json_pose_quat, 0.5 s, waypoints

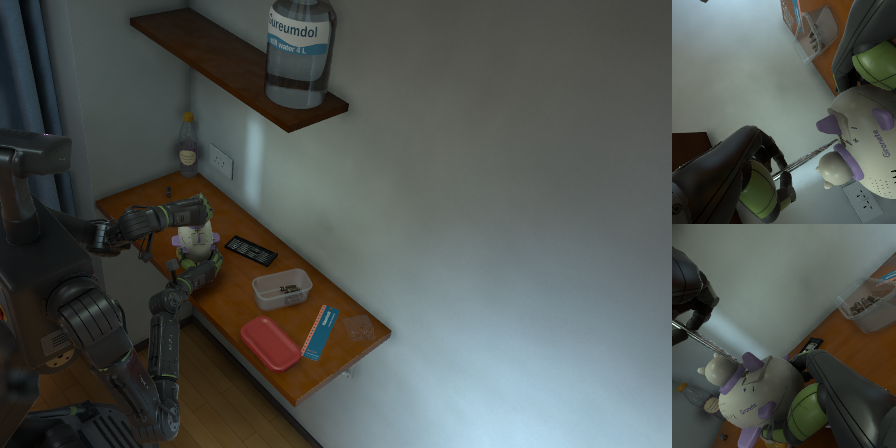R 458 17 80, 45 88 -11, 89 -46 -3, 73, tips 16 3 125, 21 92 126, 4 90 125, -12 85 121, -28 104 102. L 474 28 236, 76 62 -19, -63 77 -1, 0, tips 18 -34 107, 19 -52 107, 7 -46 62, -10 -44 55, -22 -42 50. Base. Camera -286 -1063 1271, 61 49 -62, 71 -69 14
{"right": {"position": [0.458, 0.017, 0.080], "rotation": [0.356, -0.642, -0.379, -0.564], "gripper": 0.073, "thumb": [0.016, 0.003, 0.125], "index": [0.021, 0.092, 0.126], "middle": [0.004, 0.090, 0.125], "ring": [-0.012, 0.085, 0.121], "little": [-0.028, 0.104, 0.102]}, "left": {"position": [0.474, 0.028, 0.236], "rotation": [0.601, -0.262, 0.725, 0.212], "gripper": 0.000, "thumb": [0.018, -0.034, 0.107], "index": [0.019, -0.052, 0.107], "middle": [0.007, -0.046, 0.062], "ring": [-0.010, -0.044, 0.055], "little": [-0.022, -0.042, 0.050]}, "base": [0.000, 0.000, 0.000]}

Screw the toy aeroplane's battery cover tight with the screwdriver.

{"right": {"position": [0.459, 0.016, 0.079], "rotation": [0.356, -0.643, -0.378, -0.564], "gripper": 0.058, "thumb": [0.020, 0.057, 0.112], "index": [0.020, 0.055, 0.121], "middle": [0.005, 0.070, 0.122], "little": [-0.028, 0.105, 0.101]}, "left": {"position": [0.475, 0.027, 0.235], "rotation": [0.601, -0.261, 0.725, 0.213], "thumb": [0.020, -0.049, 0.101], "index": [0.024, -0.035, 0.092], "little": [-0.022, -0.042, 0.051]}}
